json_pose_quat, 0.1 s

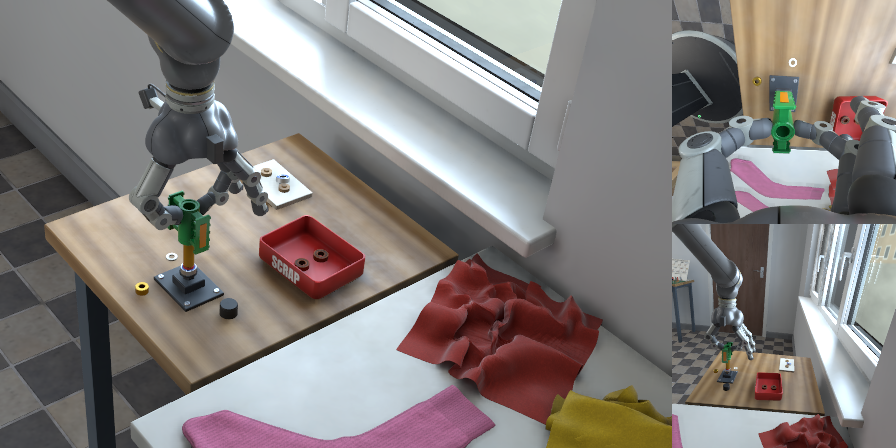R 514 -117 128, 0 0 -100, 90 -44 0, 23, tips 0 -26 157, 30 95 176, 0 20 160, -30 94 176. Base. Camera -487 -713 1007, 74 29 -60, 42 -91 8
{"arm": {"position": [0.514, -0.117, 0.128], "rotation": [0.000, -0.848, -0.530, 0.000], "gripper": 0.023, "thumb": [0.000, -0.026, 0.157], "index": [0.030, 0.095, 0.176], "middle": [0.000, 0.020, 0.160], "ring": [-0.030, 0.094, 0.176]}, "base": [0.000, 0.000, 0.000]}

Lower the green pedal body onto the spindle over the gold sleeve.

{"arm": {"position": [0.514, -0.117, 0.102], "gripper": 0.008, "thumb": [0.000, -0.019, 0.154], "middle": [0.000, 0.009, 0.155]}}
